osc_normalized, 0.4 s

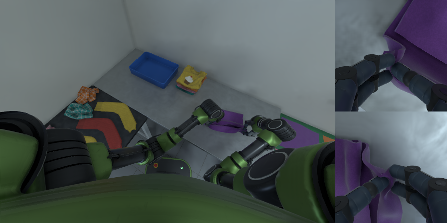R 369 -459 88, 0 0 -100, -100 -1 0, 0, tips 0 -11 146, 12 6 147, -12 6 146. L 407 -241 80, 0 0 -100, 35 -94 0, 0, tips 0 9 145, 12 -4 147, -12 -4 147. Base. Head 5 62. Camera 97 3 784, 47 4 -88, 9 -100 0

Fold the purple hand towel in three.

[0.224, -0.042, 0.209, -0.002, 0.004, 0.044, 1.00, 0.000, 0.000, 0.000, 0.000, 0.000, 0.000, 0.000, 0.000, 0.000, 0.157, -0.037, 0.139, 0.001, 0.005, 0.056, 1.00, 0.000, 0.000, 0.000, 0.000, 0.000, 0.000, 0.000, 0.000, 0.000, 0.000, 0.000, 0.000, 0.000, 0.000]
